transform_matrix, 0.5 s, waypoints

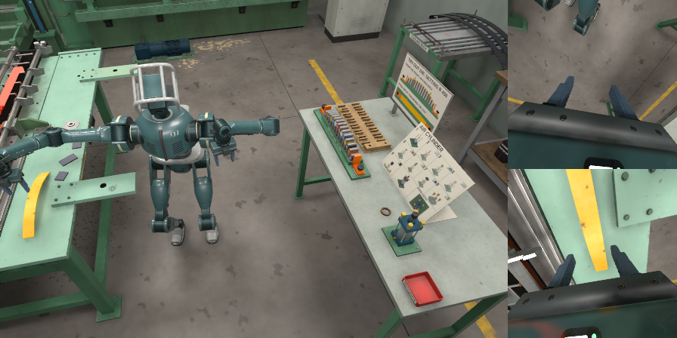R 340 -652 1010, -1 0 -100, -17 99 0, 66. L 250 301 1061, -1 0 -100, -35 94 0, 66. Base. Camera 1397 396 2229, -68 3 -73, 5 100 -1
right matrix: -0.986 -0.169 -0.008 0.340 -0.169 0.986 0.000 -0.652 0.008 0.001 -1.000 1.010; gripper: 0.066
left matrix: -0.938 -0.345 -0.008 0.250 -0.345 0.939 -0.004 0.301 0.009 -0.001 -1.000 1.061; gripper: 0.066
base: 0.000 0.000 0.000

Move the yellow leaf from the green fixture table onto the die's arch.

right matrix: -0.986 -0.169 -0.014 0.292 -0.169 0.986 0.012 -0.656 0.012 0.015 -1.000 0.939
left matrix: -0.939 -0.345 -0.007 0.251 -0.345 0.939 -0.003 0.301 0.008 0.000 -1.000 1.061
